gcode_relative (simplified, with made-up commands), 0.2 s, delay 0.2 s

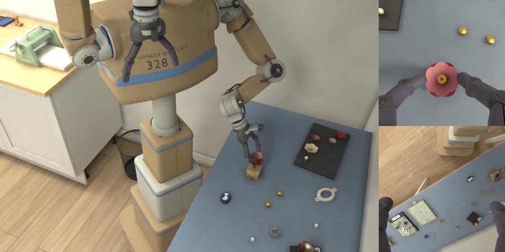R 299 -176 608, 0 0 -100, 0 100 0, 126, tips 0 -74 146, 0 74 147. L 359 208 114, 43 29 -86, 56 -83 0, 39, tips 0 28 146, 0 -28 146. Base. Camera 1043 -509 1148, -63 38 -68, 52 85 0

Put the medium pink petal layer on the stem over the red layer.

T2 G91 G1 X0.0 Y0.0 Z-3.0 A0.0 B0.0 C0.0 S35.4
